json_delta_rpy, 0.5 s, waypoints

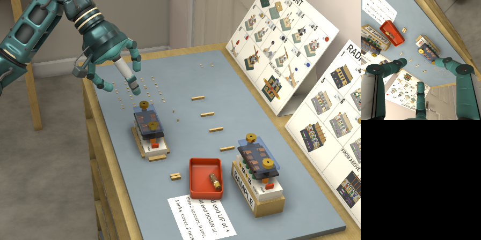R 447 -151 1077, 38 -13 -92, 23 97 -4, 70, tips 0 -43 153, 37 22 152, -37 21 153. Base. Camera -174 -954 1737, 56 57 -61, 72 -69 2

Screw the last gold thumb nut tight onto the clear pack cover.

{"done": true}
